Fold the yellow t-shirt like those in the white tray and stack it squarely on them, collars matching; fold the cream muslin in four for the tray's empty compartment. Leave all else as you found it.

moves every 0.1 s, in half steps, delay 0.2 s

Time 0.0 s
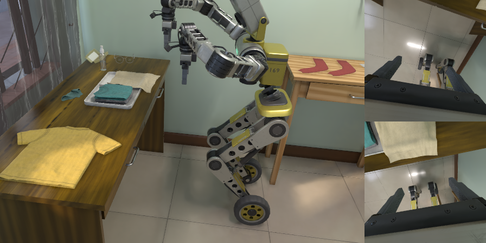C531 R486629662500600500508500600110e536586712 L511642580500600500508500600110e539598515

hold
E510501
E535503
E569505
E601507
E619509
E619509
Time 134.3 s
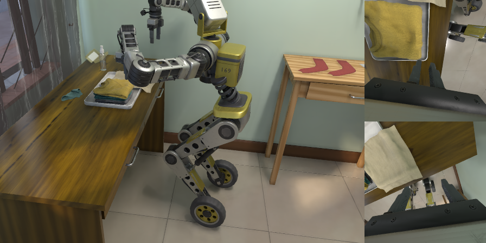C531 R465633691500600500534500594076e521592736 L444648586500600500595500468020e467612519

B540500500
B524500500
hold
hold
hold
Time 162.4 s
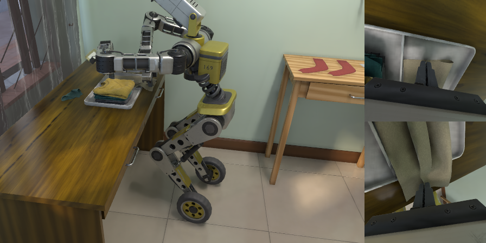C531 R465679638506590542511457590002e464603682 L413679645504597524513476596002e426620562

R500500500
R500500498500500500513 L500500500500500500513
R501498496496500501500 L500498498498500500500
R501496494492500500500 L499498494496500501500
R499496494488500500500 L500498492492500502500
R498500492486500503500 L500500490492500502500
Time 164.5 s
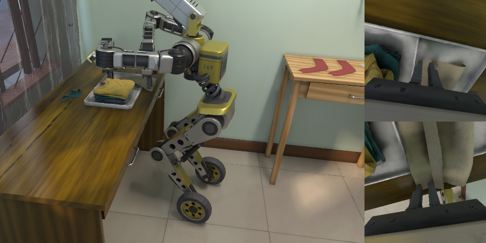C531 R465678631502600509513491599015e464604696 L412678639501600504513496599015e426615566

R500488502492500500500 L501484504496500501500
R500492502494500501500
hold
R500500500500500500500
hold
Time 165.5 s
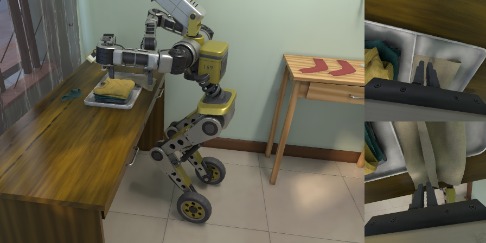C531 R466674635500600500513500599000e466604704 L414674642500600500513500599001e425613570

R504518538 L502518532
R501524524 L502524520
R500526510 L501526506
R500522500 L499522496e500504498
R500514488 L498514488
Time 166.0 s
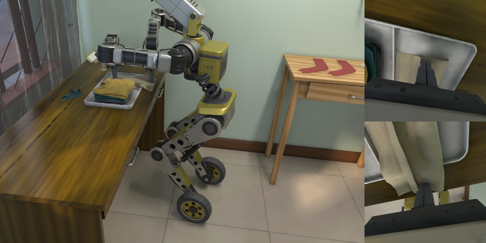C531 R467679646500600500513500599000e470606716 L416679651500600500513500599001e425616580

R500508478e489498478 L499506484
R499504474 L498504478
R496500472 L499504474
R496500470 L499504474
R498500468 L499504474
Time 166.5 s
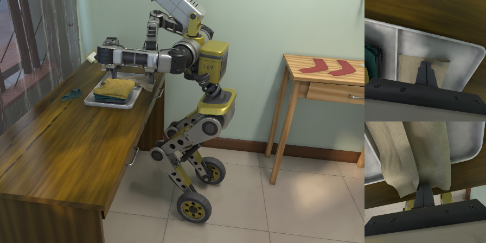C531 R467681641500600501513499599000e468607711 L415681647500600500513500599000e425616577

R498502468 L497504474
R498502468 L499504474
R498502468 L499504474
R498500468 L499504474
R496498470 L497502476
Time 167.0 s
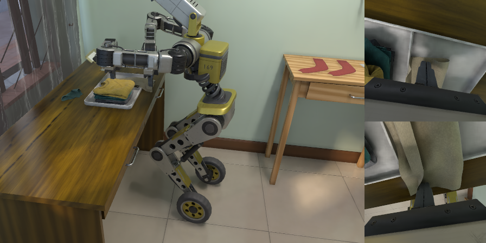C531 R466682633500600501513499599000e465608703 L415681641500600500513500599000e425616571

R497496474 L498500480
R499488484 L499494486
R500478492 L501484494
R500468500 L500470500
R499466506 L501466504
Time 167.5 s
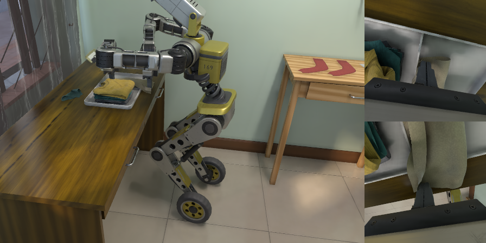C531 R465680627500600501513499599000e464608697 L414680636500600500513500599001e426616566

R499478506 L498476502
hold
hold
R500500500
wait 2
R493504507496500501500 L502506520496500499500e497494525
R487510515492500502500 L501512536492500500500
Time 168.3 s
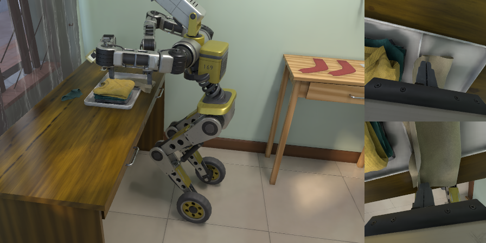C531 R465674628500600500513499599000e464605698 L414674637500600500513500599001e426614566

R489520516 L501518535
R494526509e500510510 L499524516
R496526503e498506502 L499524504
R498520500 L500520502
R500512500 L500512500
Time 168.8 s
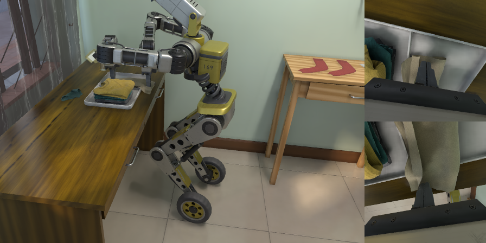C531 R463678630500600497513503599000e465608702 L414678643501600496513504599001e425614574

hold
hold
hold
R500502500
R500504500 L500504500
R500506500 L500506500
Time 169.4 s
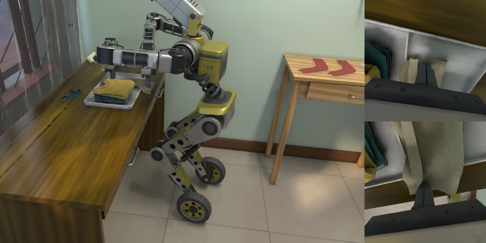C531 R463681630500600497513503599000e465609702 L414681643500600496513504599001e425615574

R500508500 L500508500
R500498500 L500500500
hold
hold
hold
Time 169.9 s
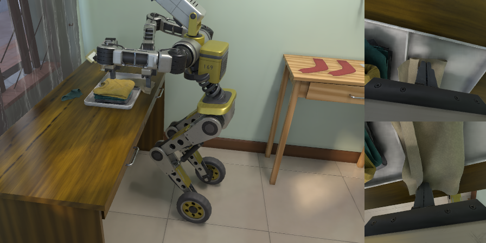C531 R463681630500600497513503599000e465609702 L414681643500600496513504599001e425616574

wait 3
R498502500 L500502500
R498504500 L500504500
R500506500
R500506500
hold
L500506498
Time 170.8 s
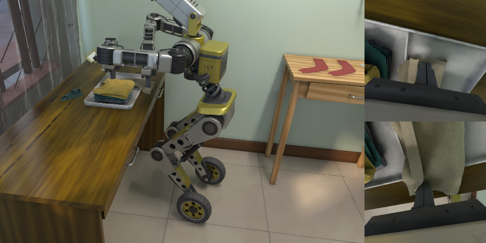C531 R463682630500600497513503599000e465609702 L414681643500600496513504599001e425616574

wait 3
R500504502 L500504502
R501504506 L501504506
R502504510 L500504510
R501504514 L500504512
R501504514 L502504512
R503504514 L502504512
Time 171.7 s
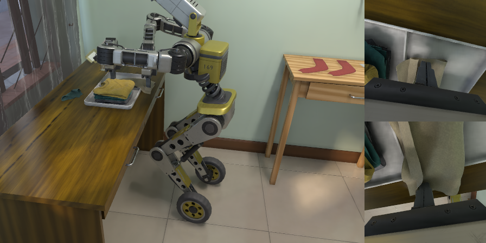C531 R463682631500600497513503599000e465609703 L414681644500600496513504599000e425616575

R502506512 L502504512
R500506512 L502504512
R502506510 L502504510
R502506508
hold
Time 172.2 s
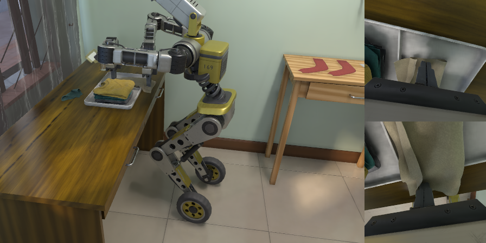C531 R463682634500600497513503599000e466609706 L415681647500600496513504599000e425616579

hold
hold
R500506502500500498516 L500504500500500500515
hold
R500506502
